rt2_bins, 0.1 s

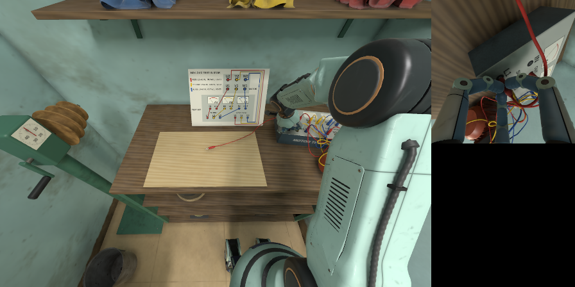R 539 -163 998, 22 -50 -84, 36 -76 55, 6, tips 0 -7 129, 12 5 133, -12 4 134. Base. Camera 47 209 1521, 60 -1 -80, -1 -100 0

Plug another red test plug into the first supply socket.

0 128 128 127 128 128 128 255 128 125 129 132 130 130 124 130 130 128 128 128
